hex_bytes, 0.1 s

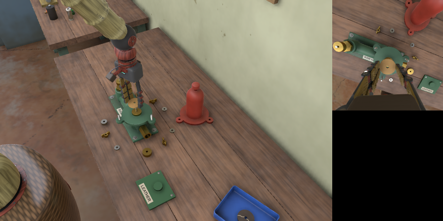R -151 749 780, 0 100 0, 78 0 -63, 50. Camera 902, -3 72 69, 100 3 0

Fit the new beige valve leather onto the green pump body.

801806801800800800AA2
